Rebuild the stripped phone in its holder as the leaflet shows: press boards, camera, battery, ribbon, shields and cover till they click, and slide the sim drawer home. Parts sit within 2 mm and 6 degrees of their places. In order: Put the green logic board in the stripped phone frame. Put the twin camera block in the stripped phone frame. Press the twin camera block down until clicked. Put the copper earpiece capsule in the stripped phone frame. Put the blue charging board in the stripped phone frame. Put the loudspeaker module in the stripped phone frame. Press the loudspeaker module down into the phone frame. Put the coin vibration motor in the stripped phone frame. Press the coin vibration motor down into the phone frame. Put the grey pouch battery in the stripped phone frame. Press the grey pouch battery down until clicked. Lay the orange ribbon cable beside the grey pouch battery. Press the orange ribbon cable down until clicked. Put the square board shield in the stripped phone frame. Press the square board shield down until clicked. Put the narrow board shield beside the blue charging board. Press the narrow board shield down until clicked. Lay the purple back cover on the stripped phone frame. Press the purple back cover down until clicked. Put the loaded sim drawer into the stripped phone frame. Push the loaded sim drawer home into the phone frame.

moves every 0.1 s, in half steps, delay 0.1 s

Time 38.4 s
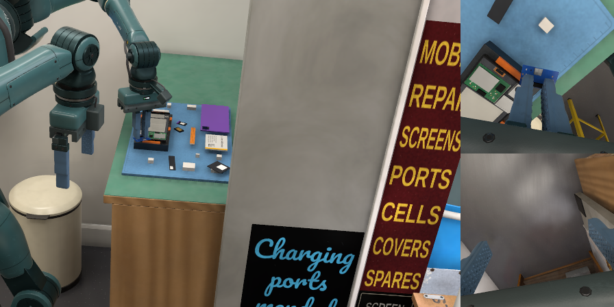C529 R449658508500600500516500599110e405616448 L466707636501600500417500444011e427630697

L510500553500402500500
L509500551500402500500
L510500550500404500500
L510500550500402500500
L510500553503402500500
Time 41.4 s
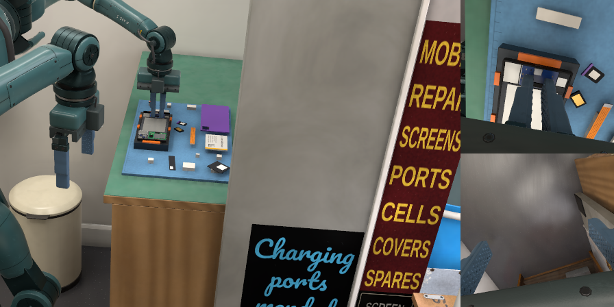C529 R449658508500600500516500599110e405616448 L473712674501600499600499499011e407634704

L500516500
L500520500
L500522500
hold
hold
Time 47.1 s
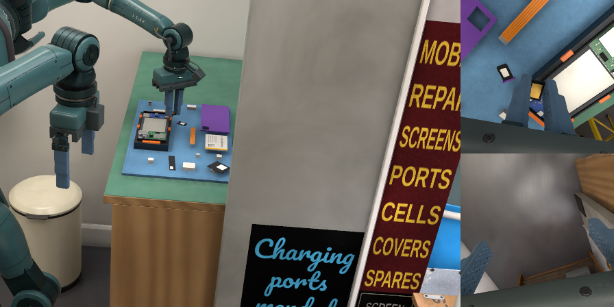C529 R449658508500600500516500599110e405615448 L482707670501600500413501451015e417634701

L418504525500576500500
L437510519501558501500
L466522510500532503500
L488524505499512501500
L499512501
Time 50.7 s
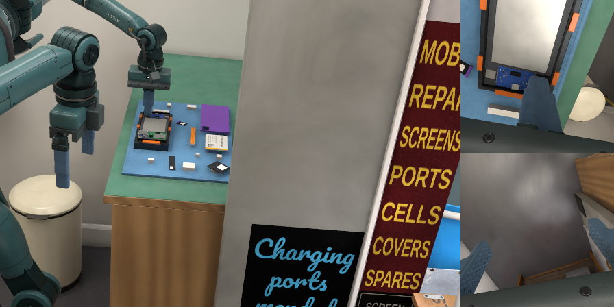C529 R449658508500600500516500599110e405615448 L467712676501600500400501500000e401633705

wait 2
L500500500
L499496501
L498480510
L499464525500500500511e476504500
L498472561e467506503
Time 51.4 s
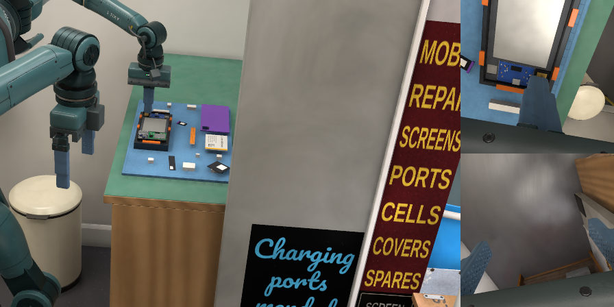C529 R449658508500600500517500599110e405616448 L467709677501600500400501500000e400633705

L498490593500500500520e467506500
L497502607e474502501
L498508602500500500505e484502501
L496520568
L498528531
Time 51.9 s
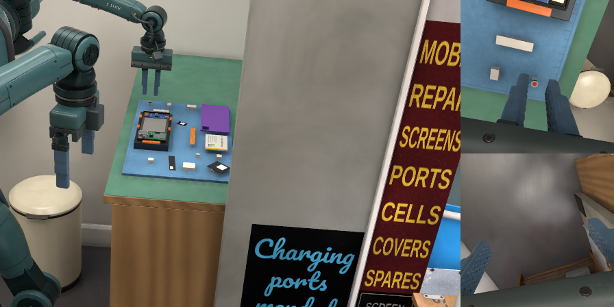C529 R449658508500600500516500599110e405616448 L466708701501600499400501500021e393634706

L500522508503500500500
hold
hold
hold
hold
L501512501
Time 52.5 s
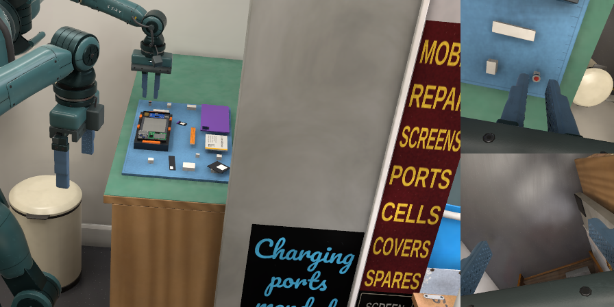C529 R449658508500600500517500599110e405616448 L466712703500600500400500500021e394634706

L501522501
L500522500
L500514500
L500506500
hold
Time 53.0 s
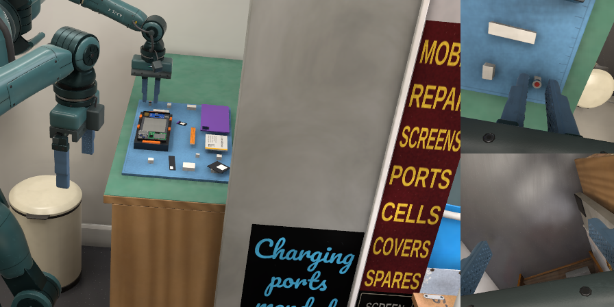C529 R449658508500600500516500599110e405616448 L466716704500600500400500500021e395634706

hold
hold
hold
L500500500500500500486
hold
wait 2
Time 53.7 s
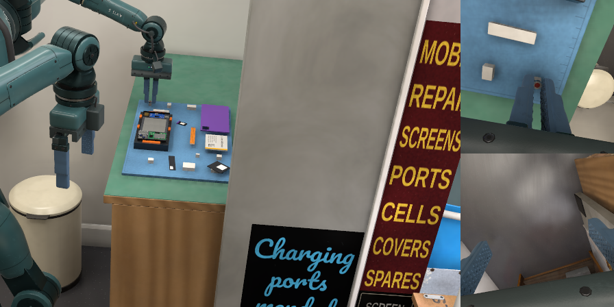C529 R449658508500600500516500599110e405616448 L466716703500600500400500500009e395634706

hold
hold
L500490500
L501470499
L508458482
L522460456
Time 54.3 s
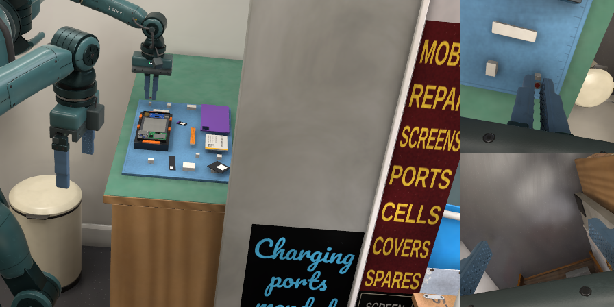C529 R449658508500600500516500599110e405616448 L467712703501600500400501500009e394634706

L535472431
L544488415
L544498412
L541502417
L532510437
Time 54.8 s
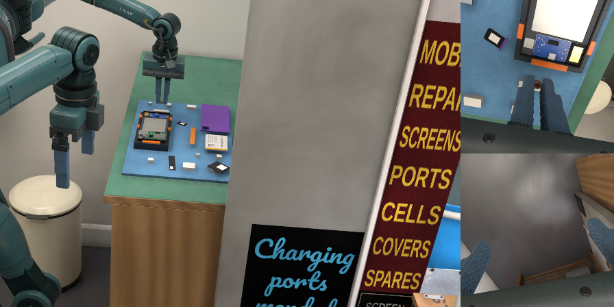C529 R449658508500600500517500599110e405616448 L476707683500600501400500500009e404634704

L519520464
L508522488
L501512499
hold
hold
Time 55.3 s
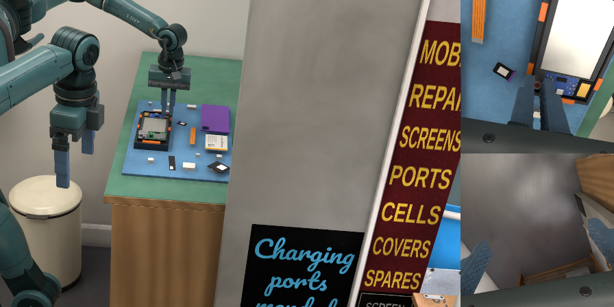C529 R449658508500600500516500599110e405616448 L480711676500600500400500500009e412634703

hold
hold
L499504499
L499508499
hold
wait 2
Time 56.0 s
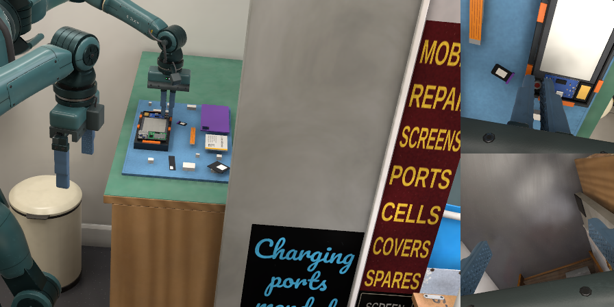C529 R449658508500600500516500599110e405616448 L480712676500600500400500500009e412634703

hold
hold
L501500499499500499506
hold
L500500500
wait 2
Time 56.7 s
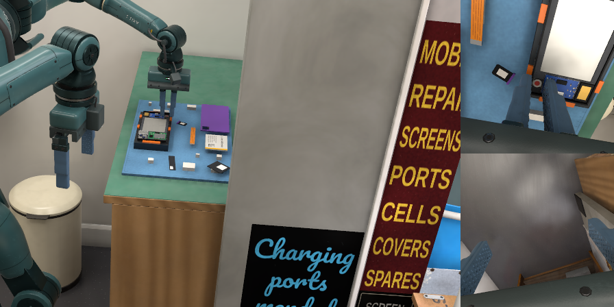C529 R449658508500600500516500599110e405616448 L480712676501600500400501500015e412634703

hold
L500498500501500501485
hold
L500498500500500500500
L500500500
L497500500
L492500500
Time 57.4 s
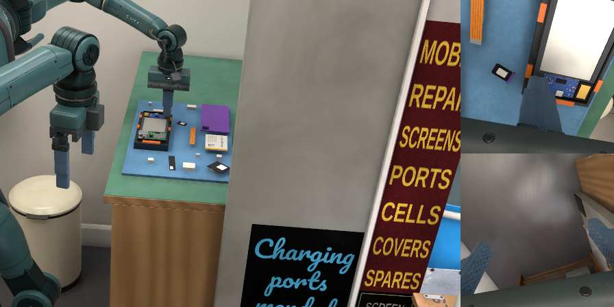C529 R449658508500600500516500599110e405616448 L480711676501600500400501500000e412634703

L490504501
L494508500
L497510500
L500506500
hold
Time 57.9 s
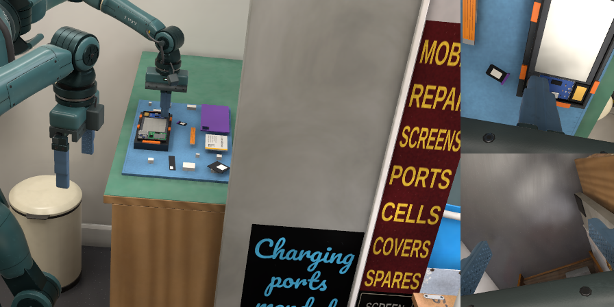C529 R449658508500600500516500599110e405616448 L478712676501600500400501500000e411634703

hold
L500500500
L501496499500500500510
L507478496500508500507
L516464488500520500526
L541472471500550500500e543494488
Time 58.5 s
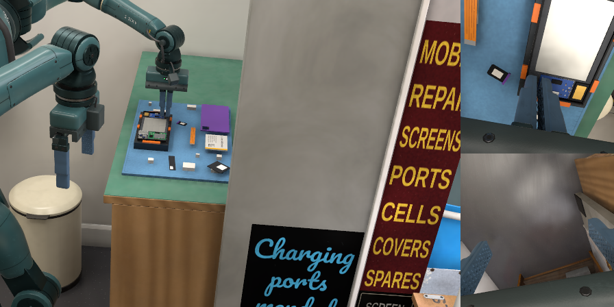C529 R449658508500600500516500599110e405616448 L479711675501600500400501502004e411634703

L565490455500578500540e574492474
L575500446500594500533e587494465
L578500443500598500540e586496458
L580498442500600500538e583498452
L578498443500598500540e577500445
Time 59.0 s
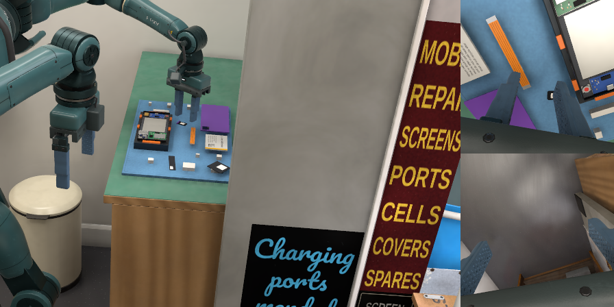C529 R449658508500600500517500599110e405616448 L495707664500600500425500566043e429633695

L575500446500594500540e571500444
L566502451499584499536
L546510467499560499500
L526518482500534500500
L510516493501514499500
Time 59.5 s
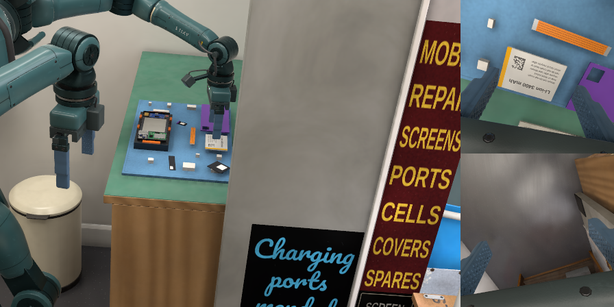C529 R449658508500600500516500599110e405616448 L513708650500600499493501600088e446634682

hold
hold
hold
hold
L500518500500500500492
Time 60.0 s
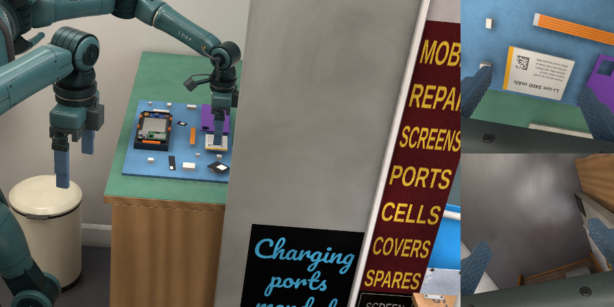C529 R449658508500600500516500599110e405616448 L514710649501600500500500600097e448635680

L500534500
L500532500
L501518501
hold
hold
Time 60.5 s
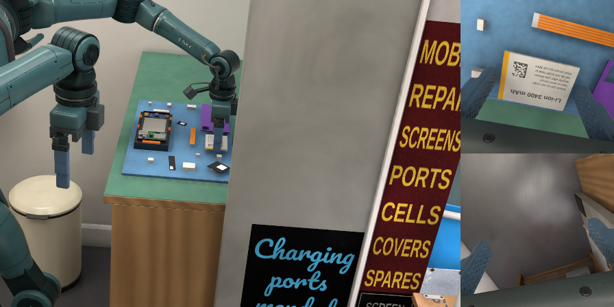C529 R449658508500600500516500599110e405616448 L514716650500600500499500600089e448637679

hold
hold
hold
L500500500500500500483
hold
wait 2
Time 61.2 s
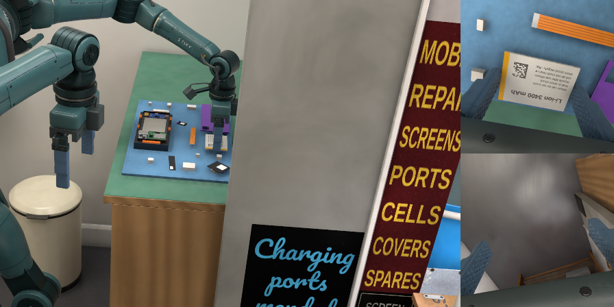C529 R449658508500600500516500599110e405616448 L514716650501600500500500600079e448637679

L500490500
L499470499
L483456505
L451458514
L422472524
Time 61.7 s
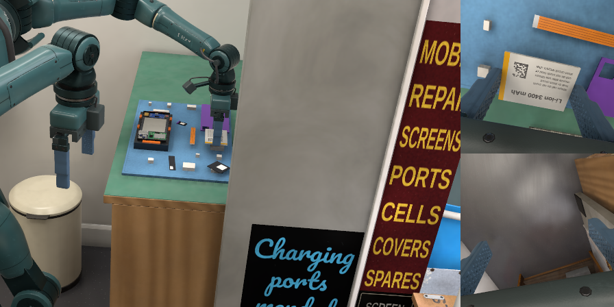C529 R449658508500600500517500599110e405616448 L513710650501600500500500600078e447635681

L405488529
L399498532
L396500531
L398502530
L407502528
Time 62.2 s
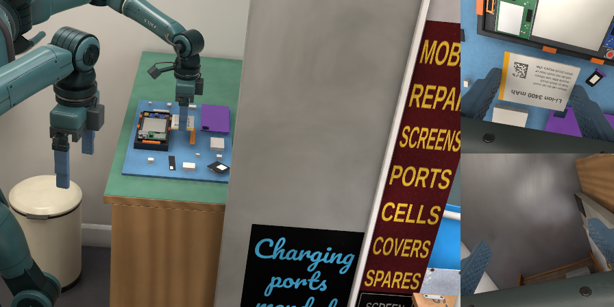C529 R449658508500600500516500599110e405616448 L489706657501600500500500600078e426633697

L428508522
L460520512
L483524505
L496512501499502501500
L499502501
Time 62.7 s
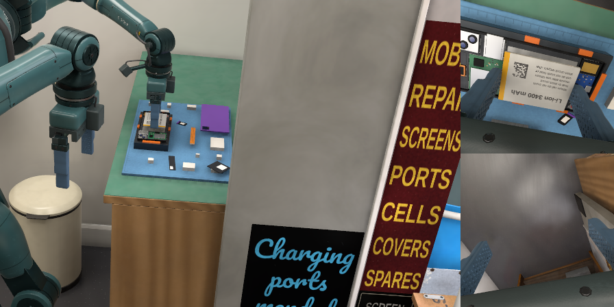C529 R449658508500600500517500599110e405616448 L473710662501600500500500600078e412634703

L500500500500500500500
L500500500
hold
hold
L500504500
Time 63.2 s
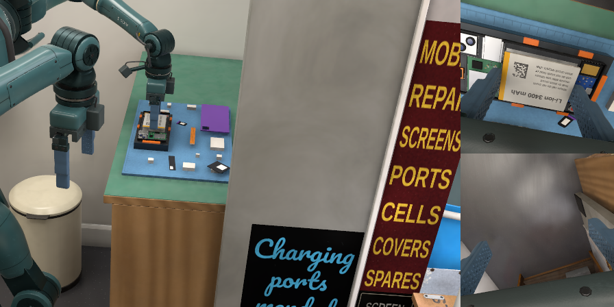C529 R449658508500600500516500599110e405616448 L473710662500600500500500600078e412634703

L500508500
L500510500
L503508500
hold
L500500500
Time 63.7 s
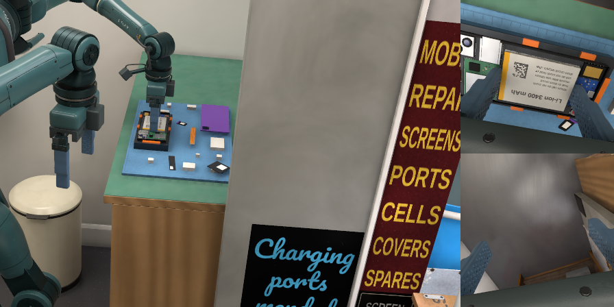C529 R449658508500600500516500599110e405616448 L473712662500600500500500600078e413634702

L500498500500500500500
hold
hold
L500500500
hold
hold
L500500500500500500510
L500500500500500500505
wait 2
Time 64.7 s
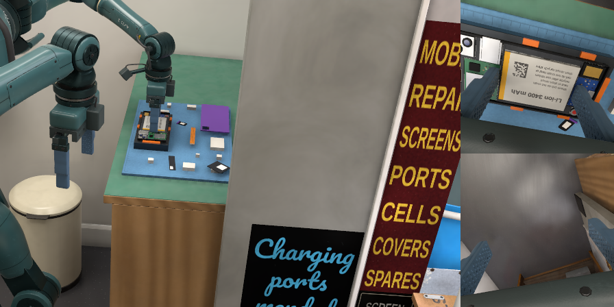C529 R449658508500600500516500599110e405616448 L473712662500600500500500600085e413634702

L500498500
L500496500
L500494500
hold
L500498500
